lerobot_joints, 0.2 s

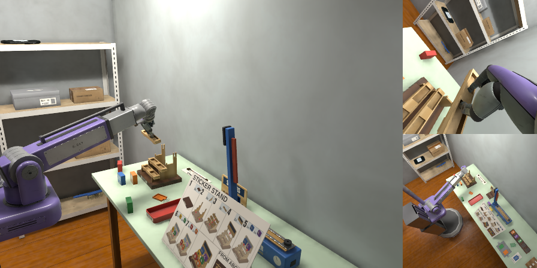R joints -9 102 111 37 -74 -86, 689 213 260, 38 4 -92, 5 100 7, 8, tips 16 26 122, 16 65 123, 7 33 70, -8 28 64, -17 31 57. Torso joints 616. Base. Camera -38 -1244 797, 56 76 -31, 81 -59 1
{"j1.pos": -9.1, "j2.pos": 102.5, "j3.pos": 110.6, "j4.pos": 36.7, "j5.pos": -74.2, "j6.pos": -86.1, "grip.pos": 8, "thumb_x.pos": 15.6, "thumb_y.pos": 25.9, "thumb_z.pos": 122.0, "index_x.pos": 15.7, "index_y.pos": 64.7, "index_z.pos": 122.6, "middle_x.pos": 6.9, "middle_y.pos": 32.6, "middle_z.pos": 69.8, "ring_x.pos": -7.7, "ring_y.pos": 28.2, "ring_z.pos": 64.4, "little_x.pos": -16.7, "little_y.pos": 30.9, "little_z.pos": 56.6, "t1.pos": 616.2, "forward.pos": 0.0, "left.pos": 0.0, "turn_left.pos": 0.0}

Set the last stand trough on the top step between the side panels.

{"j1.pos": -7.7, "j2.pos": 98.2, "j3.pos": 135.5, "j4.pos": 36.0, "j5.pos": -74.1, "j6.pos": -87.0, "grip.pos": 0, "thumb_x.pos": 18.3, "thumb_y.pos": 50.2, "thumb_z.pos": 112.9, "index_x.pos": 19.6, "index_y.pos": 38.9, "index_z.pos": 114.6, "middle_x.pos": 6.9, "middle_y.pos": 32.7, "middle_z.pos": 69.6, "ring_x.pos": -7.9, "ring_y.pos": 28.3, "ring_z.pos": 62.7, "little_x.pos": -16.1, "little_y.pos": 31.1, "little_z.pos": 57.6, "t1.pos": 616.2, "forward.pos": 0.0, "left.pos": 0.1, "turn_left.pos": 0.0}
